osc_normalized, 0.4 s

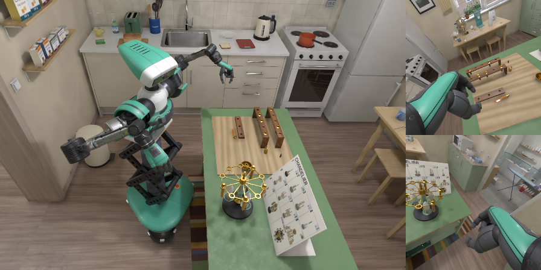R 328 -397 398, 12 22 -97, 86 -50 0, 13, tips 15 27 125, 15 67 126, 6 44 74, -10 40 66, -21 38 59. L 326 408 379, 13 -23 -96, -87 -50 0, 16, tips 15 -25 124, 15 -69 126, 6 -43 74, -10 -40 66, -22 -39 59. Base. Camera 724 -1037 1278, -26 69 -68, 92 38 4

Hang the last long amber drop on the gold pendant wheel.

[-0.001, -0.002, -0.001, 0.000, 0.000, 0.000, 0.72, 0.000, 0.000, 0.000, 0.000, 0.000, 0.000, 0.000, 0.000, 0.000, 0.000, 0.000, 0.000, 0.000, 0.000, 0.000, -0.001, -0.002, 0.001, 0.000, 0.000, 0.000, 0.66, 0.000, 0.000, 0.000, 0.000, 0.000, 0.000, 0.000, 0.000, 0.000, 0.000, 0.000, 0.000, 0.000, 0.000, 0.000, -0.037, 0.109, 0.069]
